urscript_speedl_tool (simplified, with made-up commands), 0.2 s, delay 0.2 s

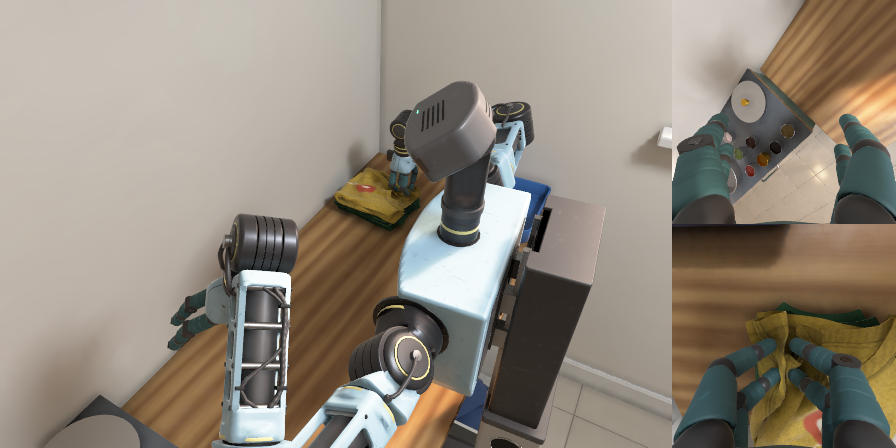R 167 923 1294, 3 100 5, -50 6 -86, 13, tips 18 -15 131, 19 14 131, -19 12 130, -19 -11 131. L -185 586 477, -39 91 16, 92 37 16, 112, tips 19 66 131, 19 -66 131, -19 -66 131, -19 67 131. Base. Camera 987, -3 63 77, 100 4 0

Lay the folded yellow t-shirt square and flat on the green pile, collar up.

right: speedl(in_tool([-0.001, 0.001, -0.012, 0.00, 0.00, 0.00]), a=5)
right: rq_move(200)
right: set_thumb([0.000, 0.000, 0.000])
right: set_index([0.000, 0.000, 0.000])
right: set_middle([0.000, 0.010, 0.002])
right: set_ring([0.000, 0.000, 0.000])
left: speedl(in_tool([0.000, 0.000, 0.000, 0.00, 0.00, 0.00]), a=5)
left: rq_move(0)
left: set_thumb([0.000, 0.000, 0.000])
left: set_index([0.000, 0.000, 0.000])
left: set_middle([0.000, 0.000, 0.000])
left: set_ring([0.000, 0.000, 0.000])
set_base([0.000, 0.000, 0.00])
